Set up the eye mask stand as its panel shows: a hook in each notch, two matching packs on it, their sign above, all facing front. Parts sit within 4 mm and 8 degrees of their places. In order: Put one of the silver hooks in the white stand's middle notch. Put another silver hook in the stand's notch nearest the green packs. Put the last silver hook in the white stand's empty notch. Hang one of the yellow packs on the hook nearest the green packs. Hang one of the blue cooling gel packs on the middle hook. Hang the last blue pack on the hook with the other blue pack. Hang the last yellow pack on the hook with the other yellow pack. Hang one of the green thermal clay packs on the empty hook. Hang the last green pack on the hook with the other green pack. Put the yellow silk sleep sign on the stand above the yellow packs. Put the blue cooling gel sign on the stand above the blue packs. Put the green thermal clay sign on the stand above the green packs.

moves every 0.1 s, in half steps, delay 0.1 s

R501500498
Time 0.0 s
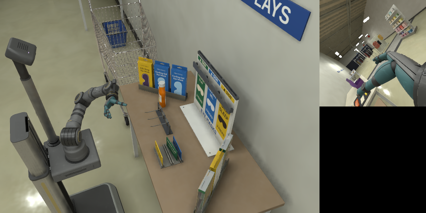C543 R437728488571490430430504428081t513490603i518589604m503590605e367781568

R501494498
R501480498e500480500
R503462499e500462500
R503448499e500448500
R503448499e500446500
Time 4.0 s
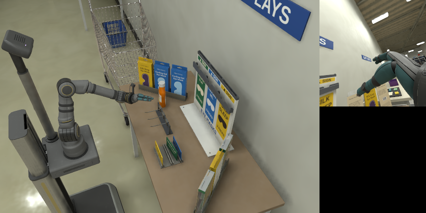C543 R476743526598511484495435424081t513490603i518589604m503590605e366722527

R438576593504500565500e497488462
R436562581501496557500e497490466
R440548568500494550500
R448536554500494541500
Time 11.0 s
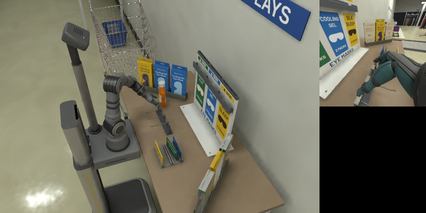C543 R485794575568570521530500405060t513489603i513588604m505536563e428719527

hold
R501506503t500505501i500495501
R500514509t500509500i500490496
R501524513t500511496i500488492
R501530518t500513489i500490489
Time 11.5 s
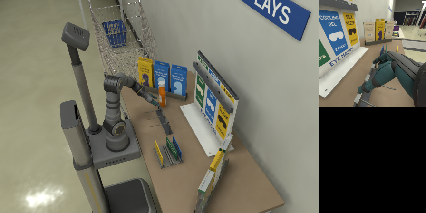C543 R484796576568571521530500405049t513496604i513579605m505536563e429719528

R501532518t500512487i500491488
R500534520t500511490i500496494
R498534519t500504495i500497496
R498534519t500504498i500497499
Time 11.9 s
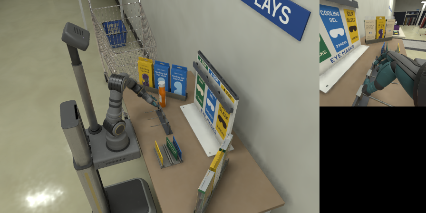C543 R484801579568571521530500405030t513510592i513569592m505536563e433721533

R499532517i500496499
R501532518t500509498i501490497m500500498
R501534518t500503499i500498499m500500499
R500532520t500499500i500501500m501500500
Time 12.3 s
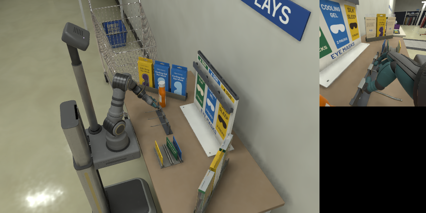C543 R484806582568571521530500405024t513513591i513564591m505536562e437723538

R499530517m500500501
R499526513
Rt500499500
R501508503
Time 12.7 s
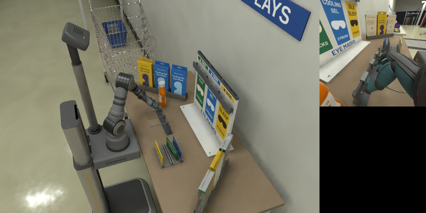C543 R484811585568571521530500405025t513513591i513565591m505536562e441726543

R502502501
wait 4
R504508500
R510516502499500502500
R516528503
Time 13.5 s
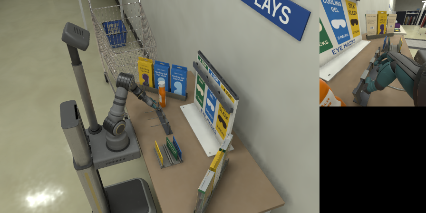C543 R484812586568571521530500405025t513513590i513565591m505536562e442727544

R522532505
R520528504
R518520503t500502500i500498500
R513512501t500504500i500495500
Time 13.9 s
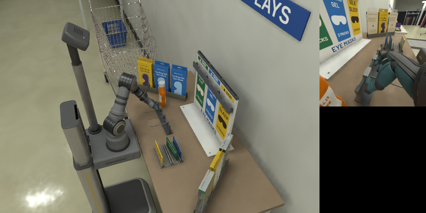C543 R486817587567571521530500405025t513513590i513565591m505536562e444730547

hold
Rt501503500i501495500
R504502500i501496501
Rt501502500i501496501
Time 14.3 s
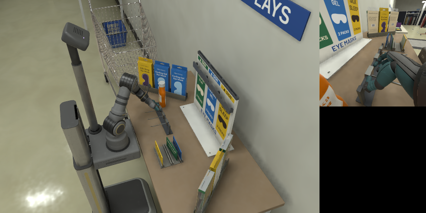C543 R488818587567571521530500405020t513516590i514561591m505536562e445731548

Rt500502500i500496501
Rt500499500i499500500
Rt500502499i500498499m500500499
Rt500505499i500496499m500500497
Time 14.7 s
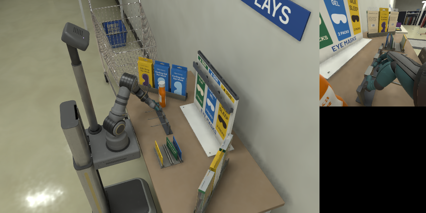C543 R488818587567571521530500405017t513517590i514558591m505536562e445731548

hold
Ri501495499m500500497
Rt501505499i501494499m500500497
hold
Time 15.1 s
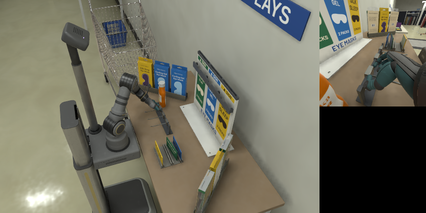C543 R487818587567571521530500405016t514519590i514558591m505537559e445731548

Rm500500497
R504498500
R504490500
R504478500m500500498
R504460500
R505446498
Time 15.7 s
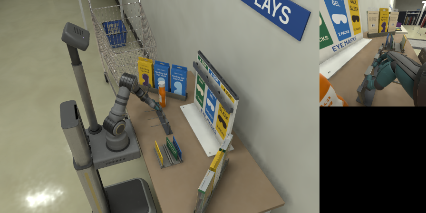C543 R488817587567571521530500405016t513519591i514558592m505537555e445730547

R503440497m500501498
R503444497t500502499i501496498
R501454498t499501499i500497499m500501500
R501470498t500501499m500500502
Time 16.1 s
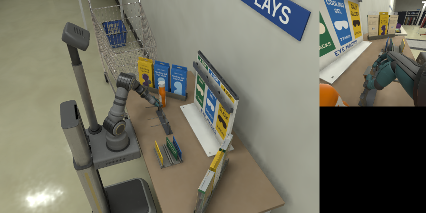C543 R488809587567571521530500405015t514519591i514557592m505537553e442726543

R501484498t500502499i500497499
Ri501496498m500500501
Rt501504499i501495499m500500499
Rt501505499i501496499
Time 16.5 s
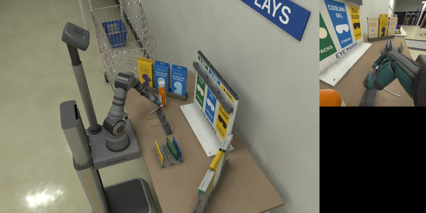C543 R488805587567571521530500405013t514521590i515555591m505537555e440725541

Rt501504501i500497502m500499508
Rt500503501i500497502
Rt500503501i500497501
Rt500503500i500495500
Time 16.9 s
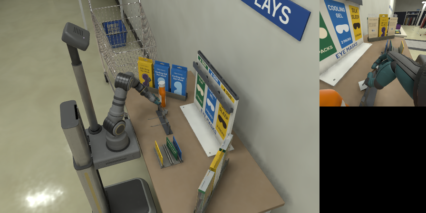C543 R488805587567571521530500405006t515525590i515551592m505536560e440725541

Rt500503500i500495500
Rt500503500i501495500
Rt500504500i501495500
Rt500504500
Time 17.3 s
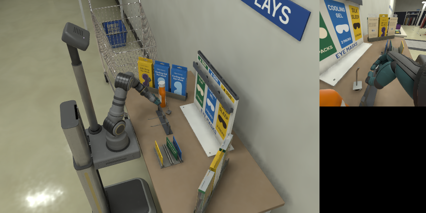C543 R488805587567571521530500405000t515528591i516546592m505536562e440725541

Rt500504500
Rt500504500
Rt500504500
Rt500505499
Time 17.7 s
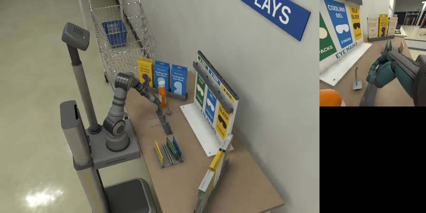C543 R488805587567571521530500405000t515532591i516543592m505536563e440725541

Rt500502498i500497498m500500499
Rm500500498
Rt501501498m500500497
Rm500500497
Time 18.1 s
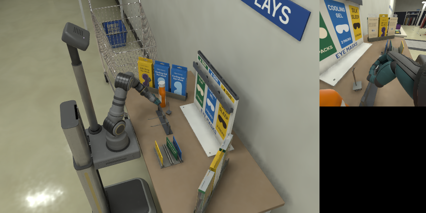C543 R488805587567571521530500405000t514534590i516543592m505537562e440725541

Rm500500497
hold
R503498499501504503500t499500500i500501499m500500499
R504496500503510503500t499492502i498510500m500500502
R507492499506520507500t499484502i498520501m500500502
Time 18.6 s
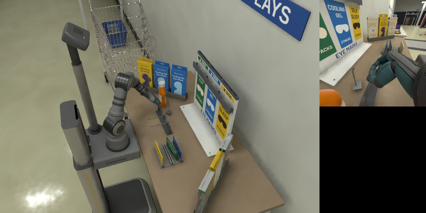C543 R488805587567571521529500404000t514533590i516543591m505537558e440725541

R512488498509532510500t499482500i497520500m500501503
R514486497512540514500i498515500m500500502
R516486498513546516500m500500502
R516486498513546514500
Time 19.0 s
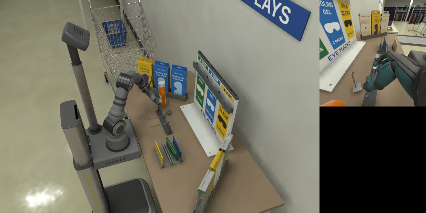C543 R489803587566574513512506401022t513515591i513564592m505537561e442726542

R516484498516546513500m500500501
R516484498517546512500t500499500
R516484498518548510500
R516484498518548510500
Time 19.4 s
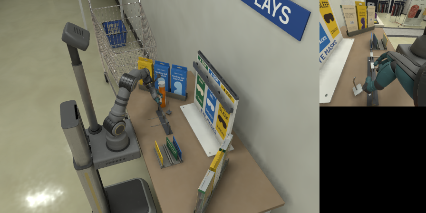C543 R492801587562579502485515402024t513514590i513565592m505537562e446728543

R516484498518548508500
R517486496518548508500
R516486498519548506500
R516486498519546506500
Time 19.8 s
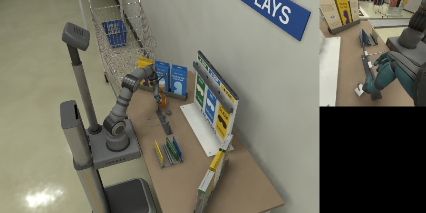C543 R494799586558582494459523412025t513514590i513565592m505537562e449730544

R518488499518548503500
R520488500518548503500
R521490502518548503500
R521492502517548505500
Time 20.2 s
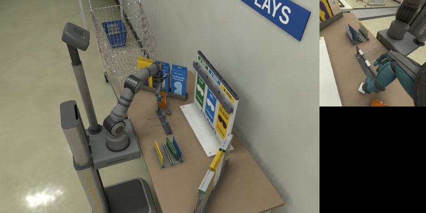C543 R496797586553584488437530429025t513514590i513565592m505537562e453732545

R521492502517548505500
R523494503517548505500
R524496504517548505500e534522497
R526498505517548507500e541528491
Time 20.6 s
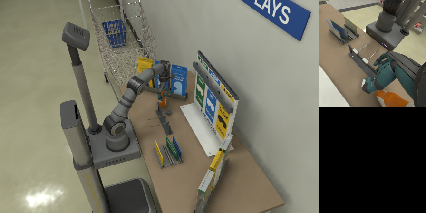C543 R499796587547587482419534452025t513514590i513565592m505537562e456735545

R527498507517548507500e547532488
R527500507517548507500e550534485
R529500508518548508500e550536480
R531504509518548510500e548540479
